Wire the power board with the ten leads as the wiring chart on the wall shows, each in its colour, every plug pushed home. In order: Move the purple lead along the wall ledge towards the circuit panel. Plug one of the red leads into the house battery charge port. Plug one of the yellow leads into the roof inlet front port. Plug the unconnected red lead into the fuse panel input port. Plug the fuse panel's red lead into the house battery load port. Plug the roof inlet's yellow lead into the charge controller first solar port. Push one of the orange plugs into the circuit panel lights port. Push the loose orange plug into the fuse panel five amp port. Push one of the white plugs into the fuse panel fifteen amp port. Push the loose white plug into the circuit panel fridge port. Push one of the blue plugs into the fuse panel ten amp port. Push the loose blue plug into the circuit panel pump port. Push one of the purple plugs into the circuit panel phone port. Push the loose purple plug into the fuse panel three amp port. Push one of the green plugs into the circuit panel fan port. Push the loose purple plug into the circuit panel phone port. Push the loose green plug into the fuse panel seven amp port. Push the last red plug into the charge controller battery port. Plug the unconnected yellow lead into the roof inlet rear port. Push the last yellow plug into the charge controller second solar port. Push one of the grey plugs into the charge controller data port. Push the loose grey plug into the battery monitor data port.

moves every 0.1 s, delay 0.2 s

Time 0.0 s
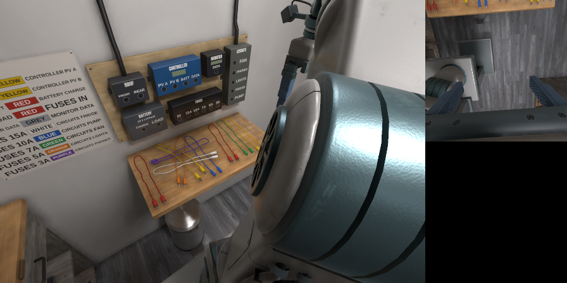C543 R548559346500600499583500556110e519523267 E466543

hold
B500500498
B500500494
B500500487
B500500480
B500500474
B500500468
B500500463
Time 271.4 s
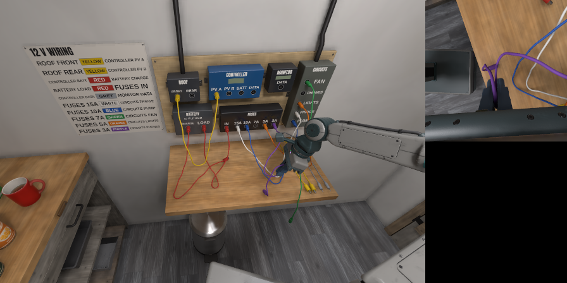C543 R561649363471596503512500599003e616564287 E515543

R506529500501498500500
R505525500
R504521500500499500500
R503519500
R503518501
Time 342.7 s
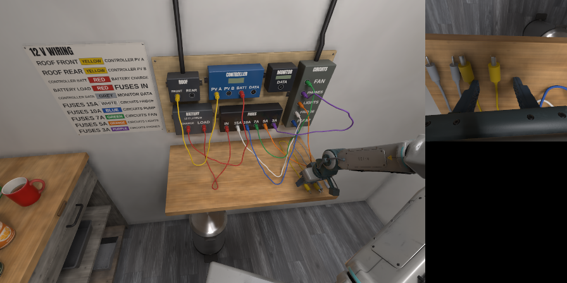C543 R599677373494596526403500477050e606559296 E515543

R506484478
R506486474
R505489478
R504493485
R502497492
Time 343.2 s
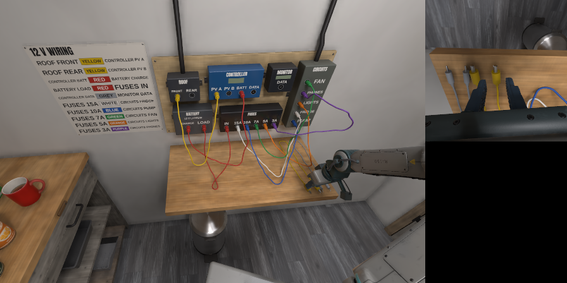C543 R601669363494596526403500477031e606552286 E515543

hold
hold
hold
R499502505501500500497
R498505511502500500500
R497510515503501501500e499505514
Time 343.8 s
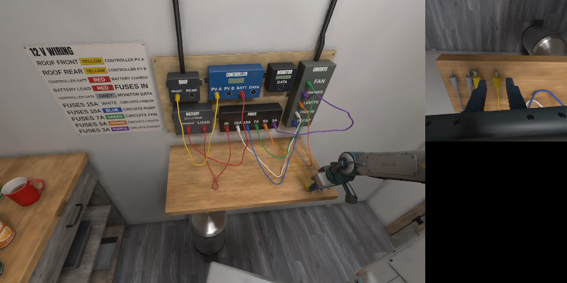C543 R602668360494596526403500477031e606550282 E515543

R496514516504501501500e499507517
R497516512e501509515
R499516506502500500500
R500514501
R499511500
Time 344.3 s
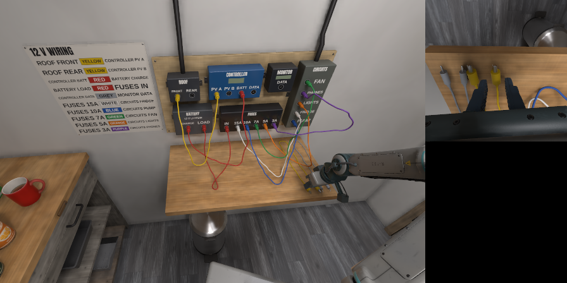C543 R600674367493595531403500478028e606554289 E515543

R499506500
R500503500500501500487
hold
hold
R500500500500500500497
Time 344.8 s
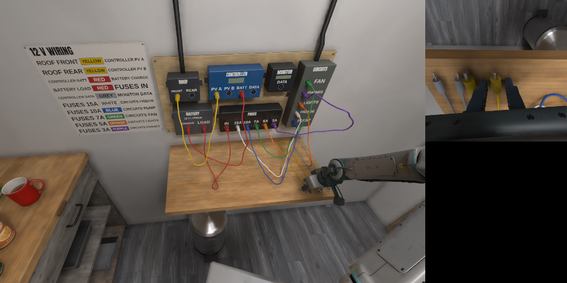C543 R600678368493595532402500478017e606556292 E515543

hold
R500500500500499500496
R500499500500499500509
R499496500500498500500
R496492499500497500500
R490489496500495500500
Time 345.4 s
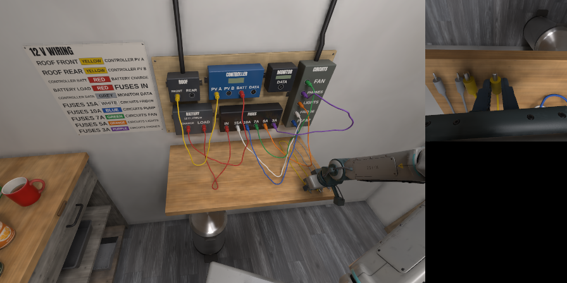C543 R600678368493595532403500477016e607556292 E515543

R484487494500493500500
R478490493499490499500
R474495492497487499500
R477498493494478497500
R483500494492468495500
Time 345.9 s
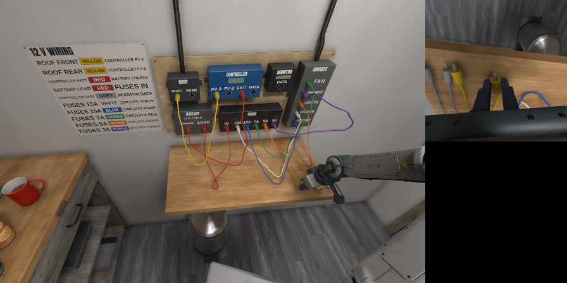C543 R592673365489595529407501464016e606553288 E515543

R489501496490460493500e511517510
R492502498490456490500
R493502499492455488500
R494502498493458485500
R499505498493466479500
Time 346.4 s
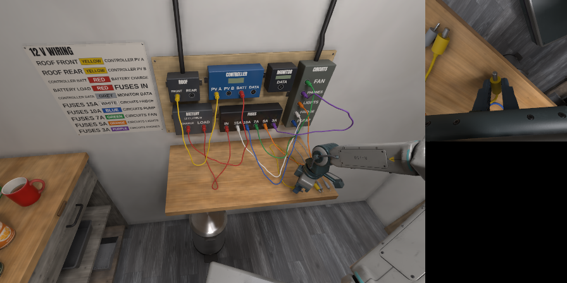C543 R585673362491599506449501414016e609559292 E515543

R502508499493476473500
R506510499494488468500
R509509499497496466500
R508505500499499472500
R505502500500500481510
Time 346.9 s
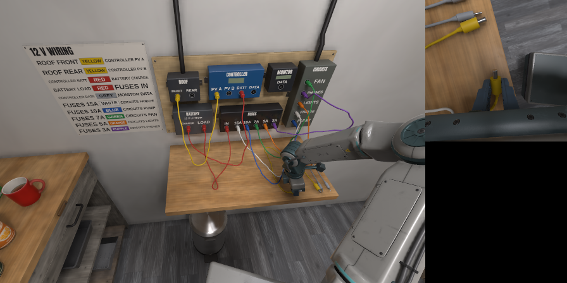C543 R586677362535594497493499400016e594557309 E515543

R504501499500501490504
hold
R500500500
R500500500500500500490
R500499500500500500479
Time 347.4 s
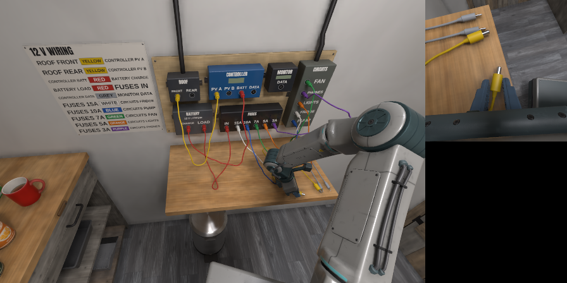C543 R588678362557582496493500400020e582559319 E515543

R501496500
R503490499e504494493
R504486499
R505486499
R503489500
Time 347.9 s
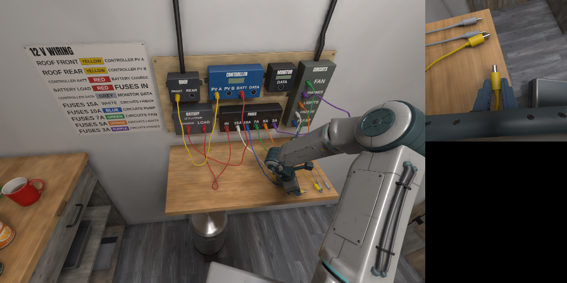C543 R589675362557582496493500400015e583558318 E515543

R501494500
hold
hold
hold
R495498501500499501500
R487495501
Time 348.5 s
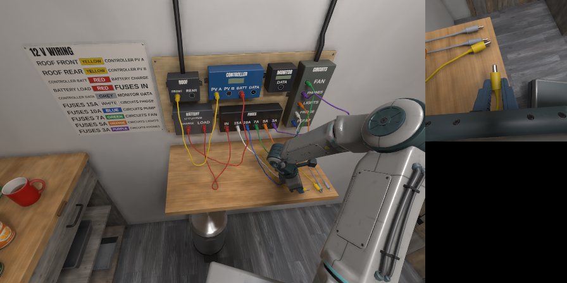C543 R590672362557582496493500400015e583555315 E515543

R476490502500497502500
R468486504500496503500
R463484504500496503500
R462484504500496503500
R458483504500494502500
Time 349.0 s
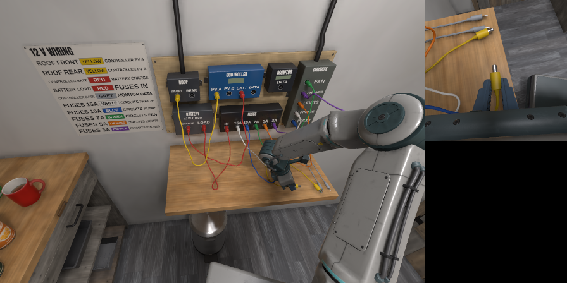C543 R578667363554584499498500400015e579552314 E515543

R456481503500493502500e484492499
R453480501500493501500e483493499
R452479500500492501500
R450478499500490500500
R450477499500488500500
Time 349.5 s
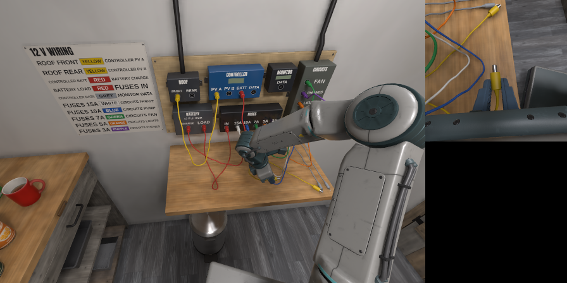C543 R555657364551586505510500400015e570548314 E515543

R452476499500485500500
R454476499499482500500
R453474498499479500500
R451472498500477501500e488490490
R454470500500475501500
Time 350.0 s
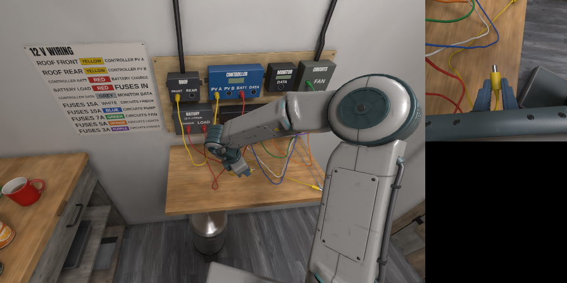C543 R529644364548586518537499407015e558542311 E515543

R459469502500474500500
R464468504500473500500
R467467505500473500500
R470467506500472501500
R471468507500472501500
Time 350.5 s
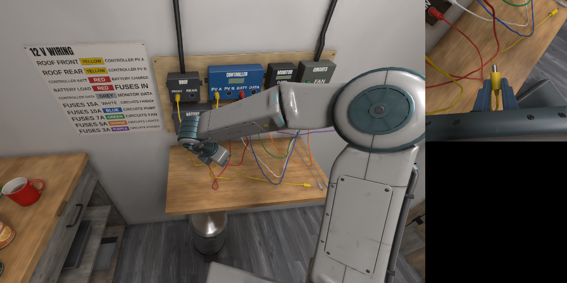C543 R506628364534586538576499435015e554537304 E515543

R474469511501475500500
R476471516501477500500
R480472526500480500500
R483473534500482501500
R484474540500483501500
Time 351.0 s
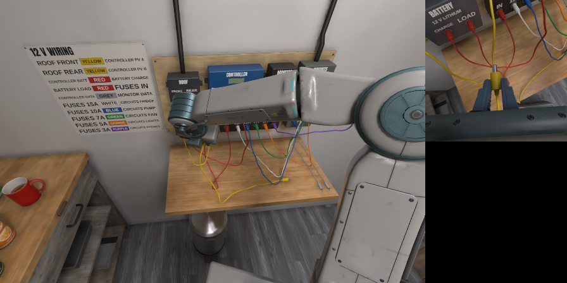C543 R492611370512586550597500476015e557534299 E515543

R485474543500485500500
R487477543500487500500
R488482542501488500500
R491490537501491500500
R494498531501495500500
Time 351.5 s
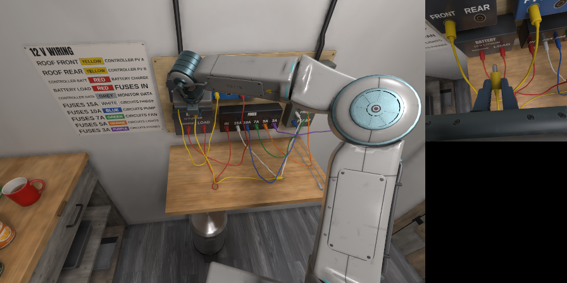C543 R484597392498586550600500504015e558543312 E515543

R496503525
R497504520
R499502513
R500500508
hold
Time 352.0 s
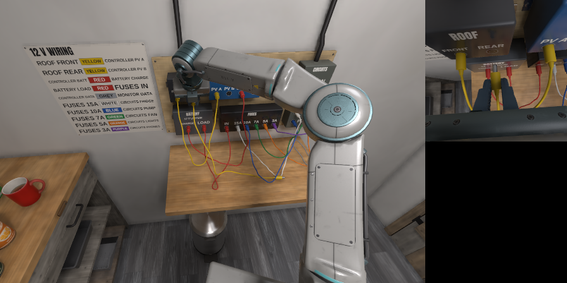C543 R481597407495586551599500511015e553552322 E515543

hold
hold
hold
hold
hold
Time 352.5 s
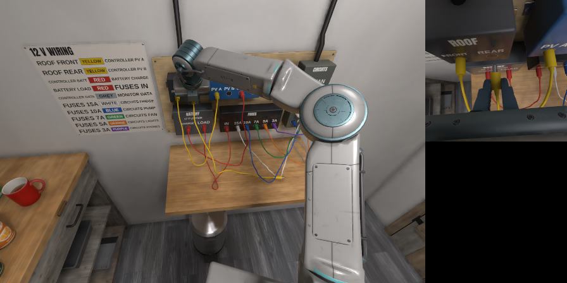C543 R481597408495586551599500511015e552553324 E515543

R498500503
R497500506
R497501508
R499500509
R499500508
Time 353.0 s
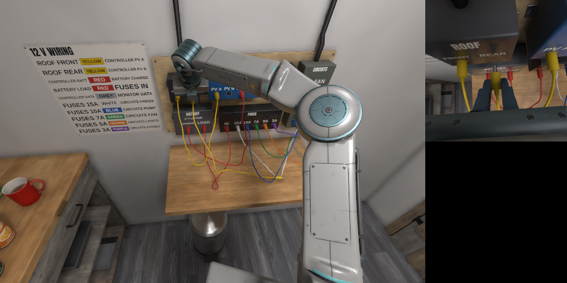C543 R480597410495586551599500511015e551554324 E515543

R499500507
R500500508
R499500511
R499501512502500500500
R499501511
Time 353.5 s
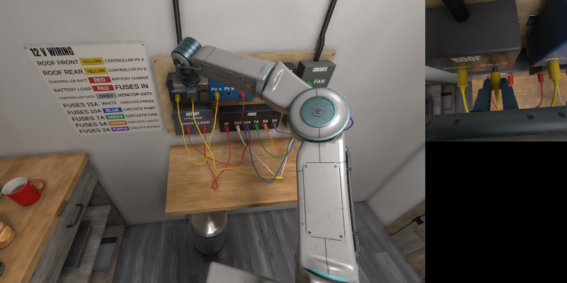C543 R479597414495586550599500511015e549556327 E515543

R499501511
R499501511503500501500
hold
hold
R499501510
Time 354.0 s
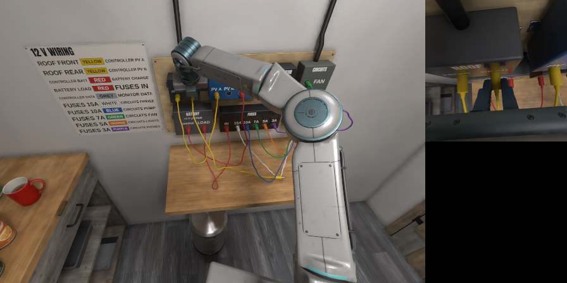C543 R479597416495586551599500511015e547558329 E515543

R499501511
R499501511503499501500
hold
R499501511503500501500
hold
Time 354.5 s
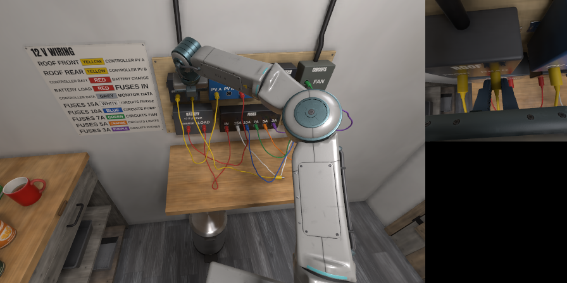C543 R479597417495586551599500511015e547558329 E515543

R499501510
R500500504501500501500
R500500498499500500500
R501500497
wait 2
R501500499499500500513
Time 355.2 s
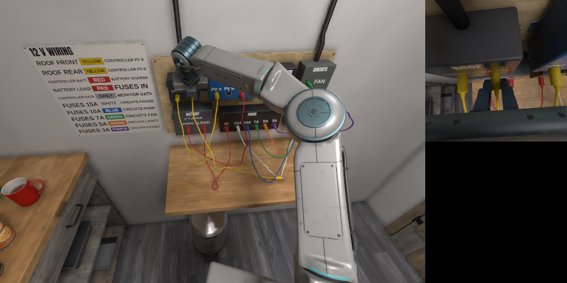C543 R479597415494586551599500511015e548557327 E515543

R501500500
R501498498
R501495494
R502489486
R503485477500501500506
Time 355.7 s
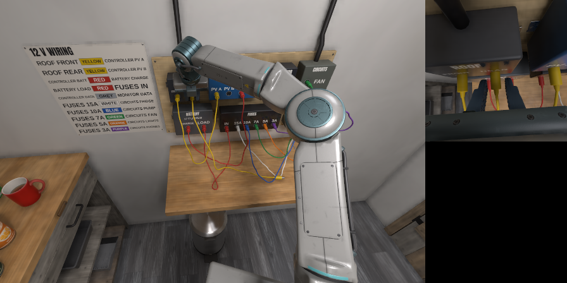C543 R479597415494586550599500511028e548557328 E515543

R506488466500502500500
R511494457499504500500e521478475
R515502451498507500500
R518509449498509500500
R521517450498512500500
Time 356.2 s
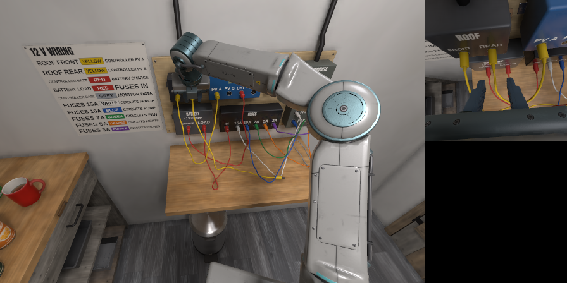C543 R482592401496586551600500508034e555548319 E515543

R525523454497515500500
R528531462497519500500
R530539469497522500500
R533545472497525500500
R535547474497526501500
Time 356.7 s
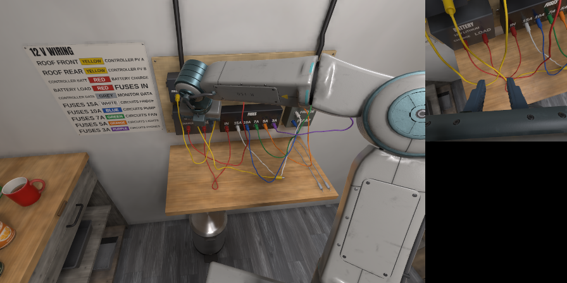C543 R494602376508588548599500483034e562537301 E515543

R535547476498525501500
R534545479498524501500
R532542485498522501500
R530540493498520501500
R528539500499518501500
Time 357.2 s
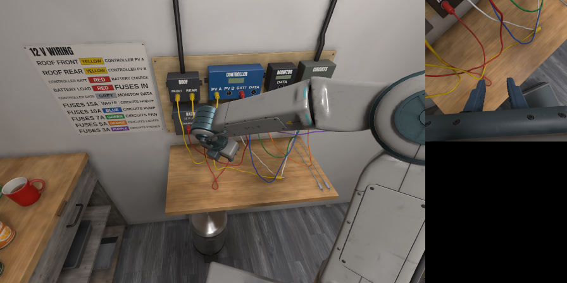C543 R512627363526590536581500441034e561534297 E515543

R527537506499517501500e508517526
R527536508499516500500e510520527
R528536508499516500500
R526535507500515501500
R523531507500514501500
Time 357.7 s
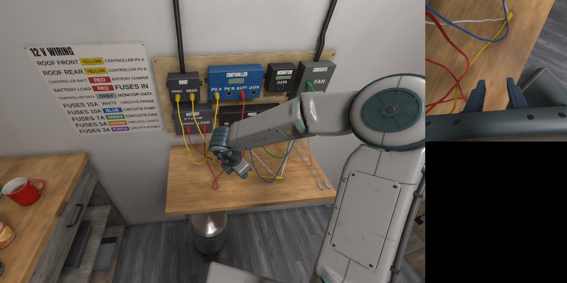C543 R528648363535591524557500418034e564541308 E515543

R517523505500510501500
R511515503500506500500
R506506501500503500500
hold
hold
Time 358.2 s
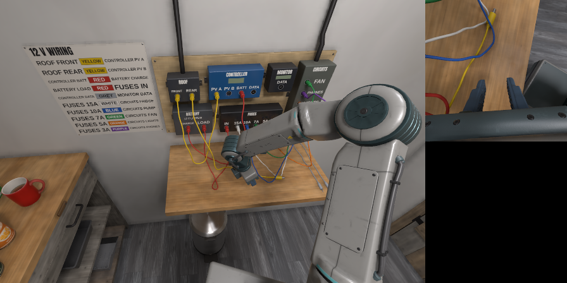C543 R538662366538591515537500407034e567550317 E515543

hold
hold
R500501506503503501500
R501502513507507502500
R503504522512512503500
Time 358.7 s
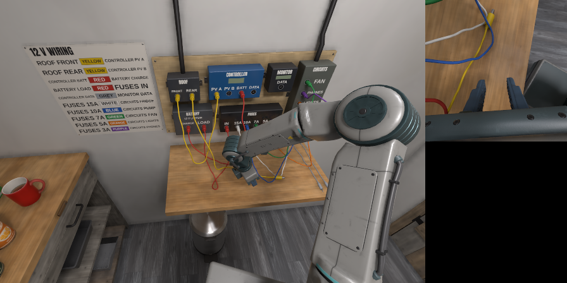C543 R539662366538591515536500407034e568550317 E515543

R504506528516515504496
R505510525513512503500
R506513518508507502500
R507515512504503501500e504513510
R507516508e505513510
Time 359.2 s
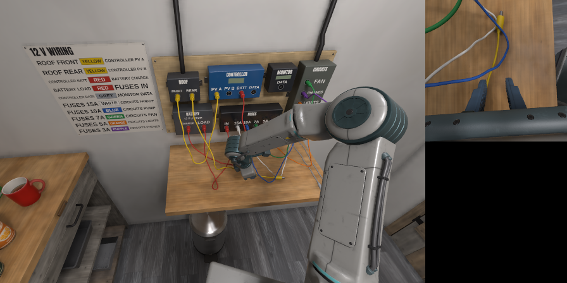C543 R541666378537589526516522404030e566552320 E515543

R507515506e504512509
R505513505
R503509504
R502505502500500500470
hold
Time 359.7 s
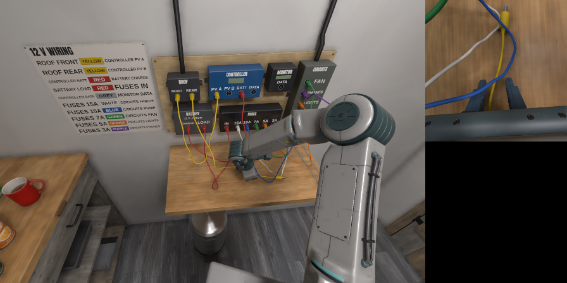C543 R544674382537589527514524404030e568558325 E515543

hold
hold
hold
hold
hold
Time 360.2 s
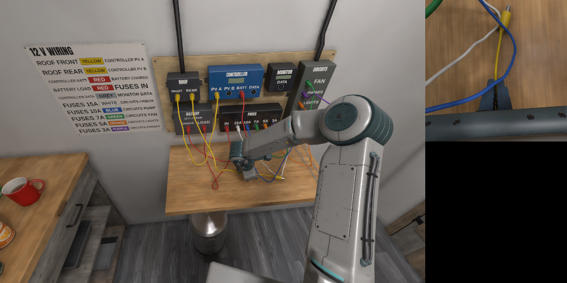C543 R544674383537589527514524404003e568559326 E515543

hold
hold
hold
R500500497500502500500
R501501494499505500500
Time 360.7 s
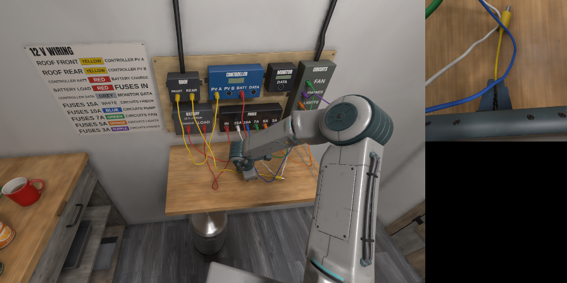C543 R544674383537589527514524404003e568559326 E515543

R502502489497508500500
R502503485496511500500
R502503482496513500500
R502503481495514499500
R502503480495515500500
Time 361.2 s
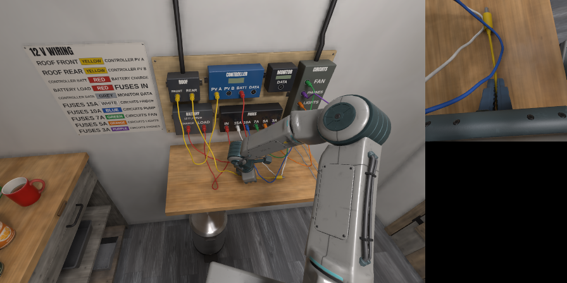C543 R545675377540590519501520402003e567560326 E515543

R502504479495516501500
R502504480495515501500
R502503482495513501500
R501502487497510501500
R501501492498506501500
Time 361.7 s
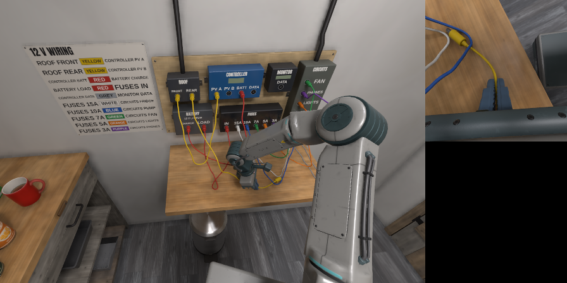C543 R546677367542591499474511404003e567561327 E515543

hold
hold
R500500500
hold
hold
